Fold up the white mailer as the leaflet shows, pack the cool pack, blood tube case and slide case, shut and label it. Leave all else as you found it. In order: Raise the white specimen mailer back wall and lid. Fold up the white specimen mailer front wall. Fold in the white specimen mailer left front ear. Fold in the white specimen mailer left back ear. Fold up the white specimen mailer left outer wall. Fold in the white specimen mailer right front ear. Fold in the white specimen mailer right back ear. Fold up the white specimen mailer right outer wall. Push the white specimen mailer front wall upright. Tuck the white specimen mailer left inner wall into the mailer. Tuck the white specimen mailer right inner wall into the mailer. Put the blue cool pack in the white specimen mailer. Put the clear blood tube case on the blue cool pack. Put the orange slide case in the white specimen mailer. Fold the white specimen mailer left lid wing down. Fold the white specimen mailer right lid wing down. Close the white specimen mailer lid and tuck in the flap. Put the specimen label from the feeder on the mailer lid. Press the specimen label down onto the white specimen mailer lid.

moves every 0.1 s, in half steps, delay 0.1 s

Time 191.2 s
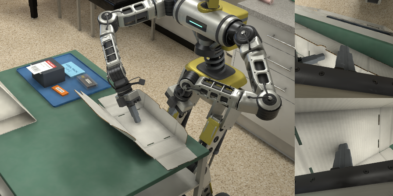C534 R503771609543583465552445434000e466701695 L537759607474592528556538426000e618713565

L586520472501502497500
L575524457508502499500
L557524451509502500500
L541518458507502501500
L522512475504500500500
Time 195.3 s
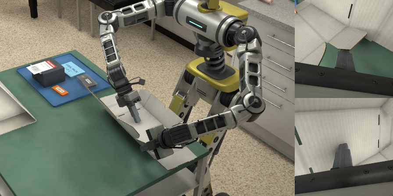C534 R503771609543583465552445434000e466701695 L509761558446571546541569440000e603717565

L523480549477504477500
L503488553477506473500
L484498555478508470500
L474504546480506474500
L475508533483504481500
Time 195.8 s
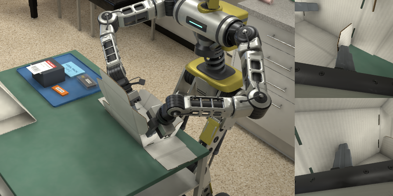C534 R503771609543583465552445434000e466701695 L512757572465589531550545426000e603711563

L496506500488502488500
L522502466492500492500
L546502441492500491500
L561502430489502490500e539476490
R509522507 L575506426486502487500
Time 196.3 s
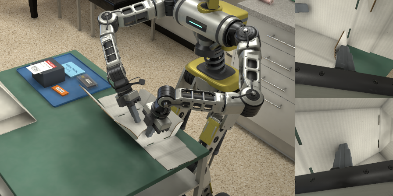C534 R503771609543583465552445434000e466701695 L515757569478595520554529421000e599709562

R511522504 L590512426483500486500
R514522498 L599518427480500485500
R518522492 L603520427480500485500
R522522486 L593528433483500486500
R525522483 L579534440488500488500
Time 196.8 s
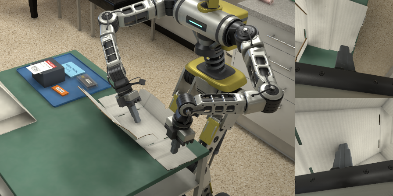C534 R503771609542584466552447434000e466701694 L539760550490599504556509417000e615703561

R523522483 L550538459492500492500
R519522488 L521534478
L505524491
hold
hold
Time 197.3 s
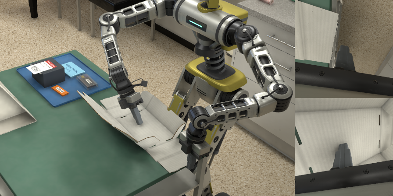C534 R505771606542584466552447433000e467701691 L551768540496600497556500417000e622703562

R514522496
L497504499
R514524496 L492514501
R514528496 L485524506501502502500
L482524510
L487518510502502499500
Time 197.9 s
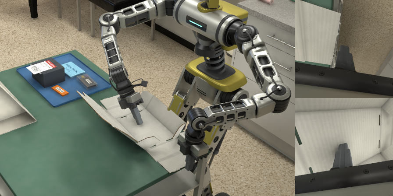C534 R505771606542584466552447433000e467701691 L549771542495600497556500417000e620704562

L489512509
L489506509
L492496508503500503500
L492490508507500506500
L492488508512502508500
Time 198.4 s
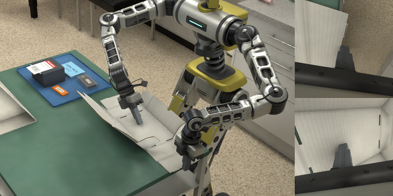C534 R505771606542584466552447433000e467701691 L547772544495600498555501417000e619706562

L491488508517502510500e506490498
L491486508521500513500
L490482511524500516500
L488480514528502519500
L487480516528502520500
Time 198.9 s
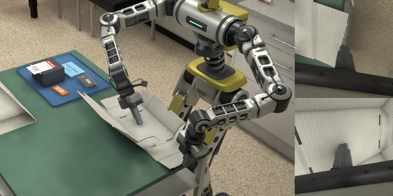C534 R505771606542584466552447433000e467701691 L547768544486598512555517418000e621704562

L484480518530500520500
L482480523530500520500
L481482526528502519500
L481486526525502518500
L485490520523500514500
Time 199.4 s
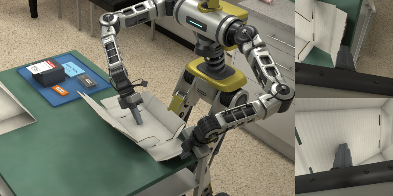C534 R505771606542584466552447433000e467701691 L544762549470589535549546426000e623704562

L490494511521500513500
L502498490523500514500
L516498471528500519535
L518492466528500519500
L515484474525500518540
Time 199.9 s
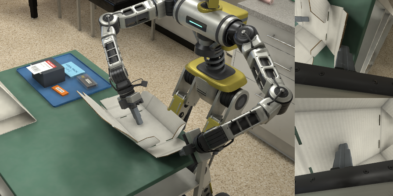C534 R505771606542584466552447434000e467701691 L544759549459574553541567438000e622707563

L505482487522500515539
L499484498519500514540
L493488505518500512531
L491492508517500508500
L493500505511500506500
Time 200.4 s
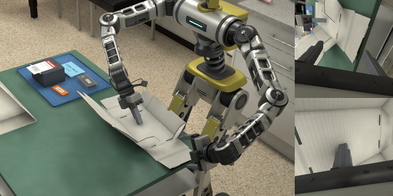C534 R505771606542584466552447434000e467701691 L545754547450555566530583454100e619710564

L496508502506500504500
L498510501
L499506498502500499500
hold
L498504496
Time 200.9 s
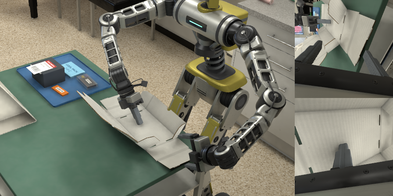C534 R505771606542584466552447434000e467701691 L544755548448550570527587458100e617712564

L497506499
L494514507
L488526518
L479522531500498500500e512502503
L470512541
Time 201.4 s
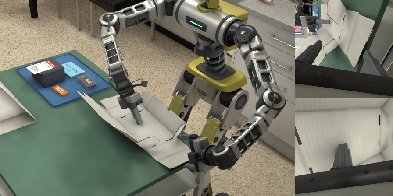C534 R505771606542584466552447434000e467701691 L543757551448550570527587458100e618713564

L467506545
L466506547
L461492556
L454478566
L452466566
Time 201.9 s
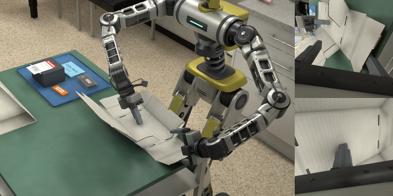C534 R505771606542584466553447433000e467701691 L537757559448554566530584456100e622712565

L465452546
L468456542
L464466548
L457484558506502504500e488502498
L455504563508502503500
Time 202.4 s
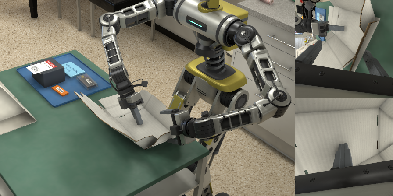C534 R506771606542584466552447434000e467701691 L528746574448551568529586457099e622710564

L459522557508500503500
L468520542
L475520533504500505500
L482518523503500503500
L502510499500500500500
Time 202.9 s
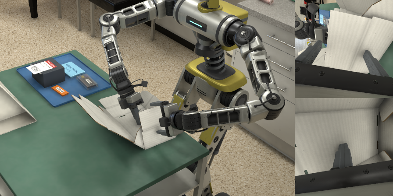C534 R506771606542584466552447434000e467701691 L519748587447548570527588460100e617714565

L525502476497500497500
L552498458493500494500
L573496453488500492497
L592498465484500489500
L606504489483500486483
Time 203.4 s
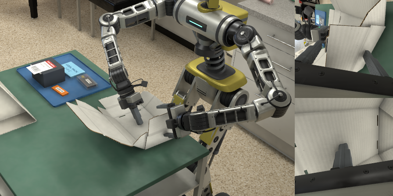C534 R506771606542584466552446434000e467701691 L528748582449554567530584455097e624710565

L609502514478500484500
L599496533473504483486
L558488543472522490500
L513480545470544500489
L483476542469556505500
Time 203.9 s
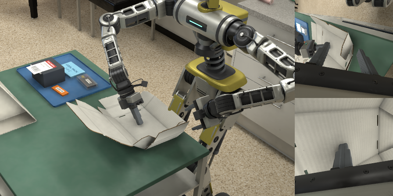C534 R506771606542584466552446434000e468701691 L553747587460573555535568435066e644692569

L475478539469558505497e434540474
L464484527469558505500e411540471
L450488515467558505500
L438494507467558505500
L433498501469558505500
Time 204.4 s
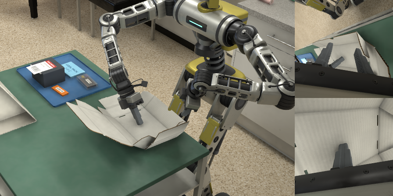C534 R506771606542584466552446434000e467701691 L545741596484588545490544411052e625702563

L430502495469556505500
L428508490468556507500
L427520482468558507500
L426534475469556505500
L432554473470552506500
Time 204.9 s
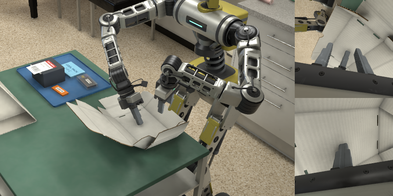C534 R506771606542584466552446434000e467701691 L526742595497598522440516421052e594706562

L439572474475546507500
L462592482484530503500
L483604492492512501500e497530512
L498592494499502503500
R513524499 L501570497
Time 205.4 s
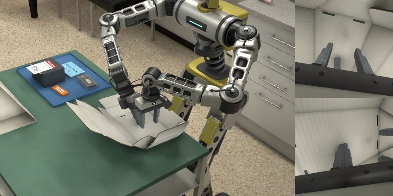C534 R506771606542584466552446434000e467701691 L513762590499600503417501445052e582711567

R510502498502504499500 L501548497
R506474498502508499500e494474501 L499532498
R497444514503510503500e484450518 L501524497
R488424538503510507500e476436541 L501528497
R490428568504508509500e473432564
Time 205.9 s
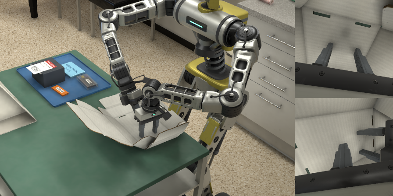C534 R506764607540585465549448430000e466696692 L513772590498600503417500445051e583715568

R497440589506504508500e475438574
R508458603508500503500e484456583
R518476612508496499500e489474590
R527488617509494496500e495484589
R530496615510494493500
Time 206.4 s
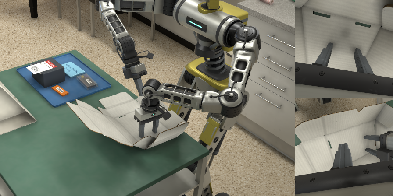C534 R507750632534588467550453427000e461682713 L513772590498600503417500445051e583715568

R542520597
R550548574503500501500
R542564543500504509500
R527570517497506514500
R512562497496508515500
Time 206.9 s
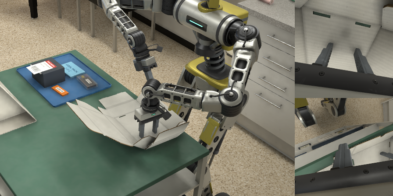C534 R518757655533589470550456425000e461685727 L513772590498600502417500445051e583714568

R500548489494508516500
R495528489496504511500e501520482
Re500502489
hold
hold
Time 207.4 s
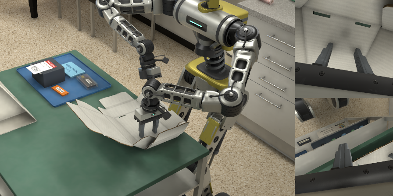C534 R520768654522591466551459425000e461693722 L513772590498600503417500445051e583715568

hold
hold
R497502497
R496502495
hold
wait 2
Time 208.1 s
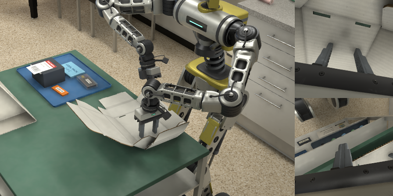C534 R519767654523591466551459425000e461693722 L513772590498600503417500445051e583715568

R483488490502504499500
R468476481502506499500
R463472475
R464472468500502500500
R461474460501502502500
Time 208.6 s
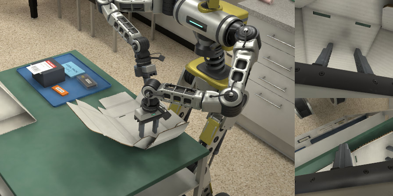C534 R514762650522591466549459423000e461689723 L513772590498600502417500445051e583715568

R459478455502502506500e497472473
R463482450503502507500e500474461
R474486446505502507500
R494492441505500507500
R511498441
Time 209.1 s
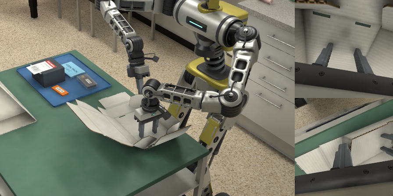C534 R505757638516593469550465421000e460682715 L513772590498600502417500445051e583715568

R522504449501500502500
R521508467
R498498494494500496500
R469482520485502491500
R434470533478502490500e490494613
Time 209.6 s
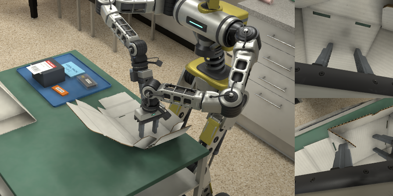C534 R508756630517593467550463422000e462683704 L513772590498600503417500445052e583715568

R408468533473502488500e500498635
R390478524471504489500e510510624
R379492509470506491500
R376510486472508495500
R381526471474508496500
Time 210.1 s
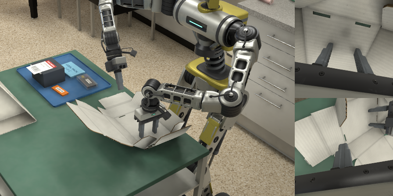C534 R480750637523579443542439433000e462685735 L513772590498600503417500445052e583715568

R393540459480506498500
R409550452487506499500
R434558444493504499500
R459562439e498544429
R492554440e500530435
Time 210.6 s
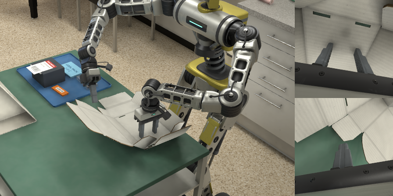C534 R456762625521569431537429440000e462698730 L513772590498600503417500445052e583715568

R519536448e501518447
R535506474e498494481
R537478499e495470513
R542466510
R548466510503498501500
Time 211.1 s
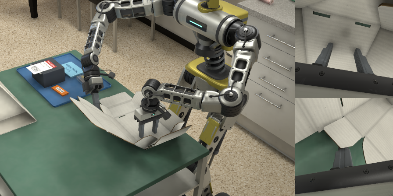C534 R462764618520569431537429440000e462699721 L513772590498600502417500445052e583715568

R552470510509496505500
R556476513517496508500
R558482508526496510500
R556486498531496511500
R549494477534494509500e505448417
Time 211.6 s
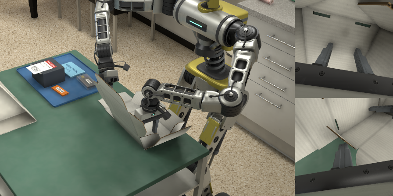C534 R476757621517580442544442432000e460685720 L513772590498600503417500445052e583715568

R540502461536494508500
R527508458532496508500
R517510469523498508500
R496506502516498506500
R478502534511498506500
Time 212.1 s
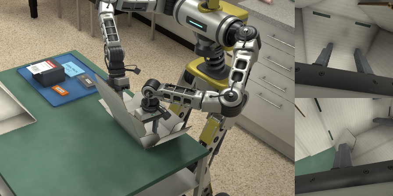C534 R485757614511594467550466420000e464677697 L513772590498600503417500445052e583715568

R462502564511500506500
R457504582513500505500e490482557
R463508597518500507500
R473512603522500510500
R480516609522498510500
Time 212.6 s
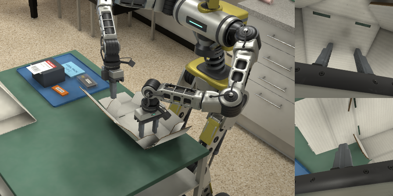C534 R476758635504598480552480417000e462673708 L513772590498600503417500445052e583715568

R481520608522500510500e496510565
R483528597522500510500e495530563
R487536575517500508500e498532545
R490538543511500504500e499524518
R494534516e499524503
